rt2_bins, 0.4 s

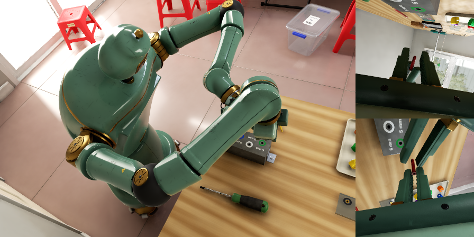R 694 -20 155, 15 31 -94, -9 95 30, 8. L 675 -9 126, 83 -48 -28, 51 86 5, 20. Camera 712 -437 781, -37 48 -79, 91 37 -19

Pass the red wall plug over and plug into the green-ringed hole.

0 124 129 118 115 112 130 255 101 164 131 134 147 126 116
